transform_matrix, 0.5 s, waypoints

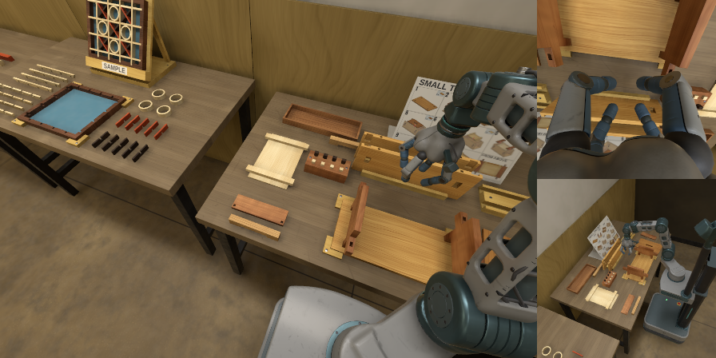R 551 -44 1003, -1 0 -100, 61 79 0, 51, tips 0 -35 157, 35 0 157, 0 35 157, -35 0 157. Base. Head 22 54. Camera 8 191 1544, 54 22 -81, 37 -93 0
matrix: -0.790 0.613 -0.008 0.551 0.613 0.790 0.003 -0.044 0.008 -0.002 -1.000 1.003; gripper: 0.051; thumb: 0.000 -0.035 0.157; index: 0.035 0.000 0.157; middle: 0.000 0.035 0.157; ring: -0.035 0.000 0.157
base: 0.000 0.000 0.000
head: 0.383 0.943

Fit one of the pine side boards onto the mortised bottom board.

matrix: -0.705 0.709 0.003 0.677 0.709 0.705 0.002 -0.082 -0.001 0.004 -1.000 0.970
base: 0.000 0.000 0.001
